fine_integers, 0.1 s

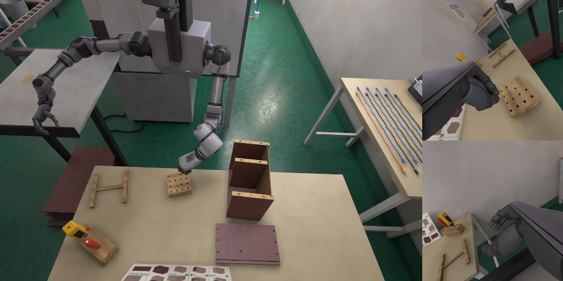R 501 -578 986, 41 77 -50, 88 -47 0, 42, tips 15 18 125, 23 76 126, 5 76 125, -13 76 122, -34 76 109. L 562 170 950, 8 -4 -100, -39 92 -7, 0, tips 15 -39 124, 21 -51 125, 5 -53 125, -12 -42 56, -28 -39 51. Base. Camera 1047 360 1855, -60 -10 -79, -20 98 3
50127,-57753,98642,-20108,-12111,-11680,4227,1482,1836,12463,2307,7576,12588,500,7551,12540,-1333,7566,12200,-3421,7636,10940,56222,16963,94988,-6097,30082,-882,0,1541,-3890,12352,2074,-5094,12531,500,-5268,12513,-1173,-4230,5556,-2758,-3940,5101,0,0,0

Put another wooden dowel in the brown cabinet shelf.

50114,-57711,98605,-20109,-12108,-11682,4240,1494,1827,12422,2322,7580,12586,500,7543,12542,-1350,7551,12199,-3464,7639,10948,55022,20949,97948,-7918,29199,-772,0,1609,-4684,12071,2088,-4702,12366,500,-4820,12294,-1154,-4193,5628,-2725,-3908,5177,-1,0,0
